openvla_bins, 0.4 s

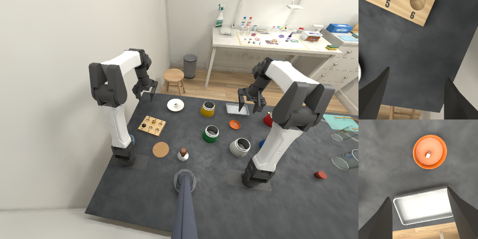R 380 -49 671, -2 57 82, -99 -12 6, 75. L -205 -121 732, 0 57 82, -99 -13 9, 75. Camera 635, 0 -58 -81

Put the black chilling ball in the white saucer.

128 128 128 128 128 128 255 127 136 126 127 128 128 171
